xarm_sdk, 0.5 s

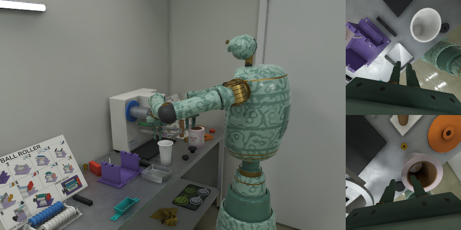R 468 -193 911, 1 1 -100, -51 -86 -1, 41. L 471 232 975, 0 0 -100, -85 -52 0, 16. Base. Camera -286 1433 1520, 46 -84 -28, -88 -48 -1
right.set_servo_cartesian([467.7, -193.4, 911.0, -179.3, -0.4, -30.5])
right.set_gripper_position(315)
left.set_servo_cartesian([471.1, 232.2, 974.9, 179.9, -0.2, -58.4])
left.set_gripper_position(120)
base.move(0.0, 0.0, 0.0)

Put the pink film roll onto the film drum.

right.set_servo_cartesian([462.6, -194.3, 899.6, -179.5, -0.6, -30.9])
right.set_gripper_position(253)
left.set_servo_cartesian([471.0, 232.3, 974.9, 179.9, -0.2, -58.4])
